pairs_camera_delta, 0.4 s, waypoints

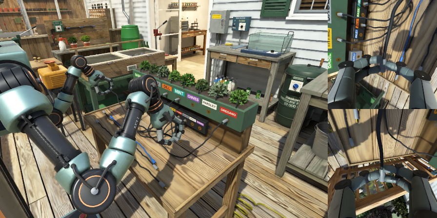R 44 112 700, 46 77 43, 65 -63 43, 6, tips 0 -13 130, 12 9 130, -12 10 132. L -323 -107 1136, 52 60 61, -52 79 -33, 5, tips 0 13 130, 12 -8 132, -12 -11 132. Base. Camera 629, -3 -88 -47

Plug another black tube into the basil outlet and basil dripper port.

R: position x=-1 y=-1 z=+0 grip=-6 thumb thumb_x=+0 thumb_y=+18 thumb_z=-12 index index_x=+0 index_y=-14 index_z=-9 middle middle_x=+0 middle_y=-17 middle_z=-11 | L: position x=-1 y=+0 z=+0 rotation rx=-0.1 ry=+0.1 rz=-0.1 grip=-5 thumb thumb_x=+0 thumb_y=-25 thumb_z=-19 index index_x=+0 index_y=+23 index_z=-17 middle middle_x=+0 middle_y=+22 middle_z=-15 | base forward=+44 left=+102 turn_left=+0.1
